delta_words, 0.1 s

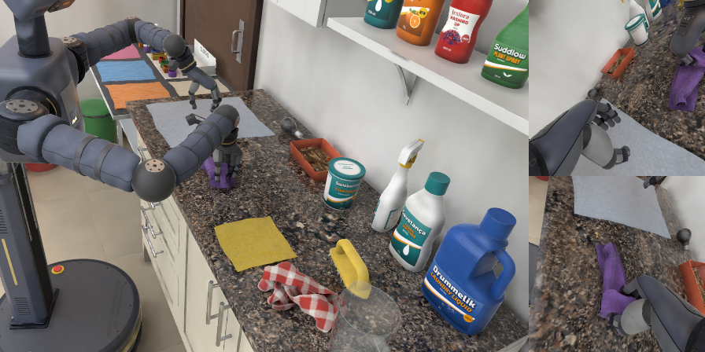R -46 754 1079, -7 94 -33, 19 34 92, 7, tips 15 33 124, 21 56 126, 4 55 126, -13 50 122, -27 51 109. L -130 662 1357, 0 100 0, -100 0 3, 45, tips 15 -17 124, 21 -76 125, 4 -77 125, -13 -77 122, -28 -78 109. Base. Camera 1509, 7 56 82, 99 -12 0

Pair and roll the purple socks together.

R right 0 tipaway 0 close 3t500502500i500499499m500499500r500499500l500499500 L right 0 close 1t500500500i500499500m500500500r500500500l500501500 B500500500
